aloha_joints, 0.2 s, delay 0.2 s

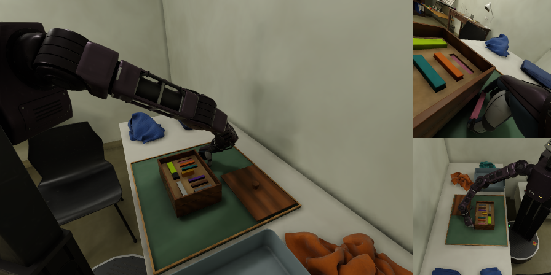R joints 44 50 -83 44 142 -55 -91, 426 -327 20, -20 15 -97, 57 82 1, 38, tips 13 7 105, 12 79 107, 5 37 56, -8 34 51, -17 33 46. Torso joints 787. Base. Camera -273 -538 573, 84 23 -49, 25 -97 -3
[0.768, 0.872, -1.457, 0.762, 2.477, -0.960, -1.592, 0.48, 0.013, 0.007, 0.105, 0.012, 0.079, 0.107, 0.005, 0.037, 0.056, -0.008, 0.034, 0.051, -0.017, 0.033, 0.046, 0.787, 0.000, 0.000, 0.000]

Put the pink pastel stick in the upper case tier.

[0.784, 0.918, -1.465, 0.846, 2.458, -0.938, -1.548, 0.30, 0.014, 0.019, 0.105, 0.013, 0.067, 0.108, 0.005, 0.037, 0.054, -0.008, 0.034, 0.049, -0.017, 0.033, 0.044, 0.787, 0.000, 0.000, 0.001]
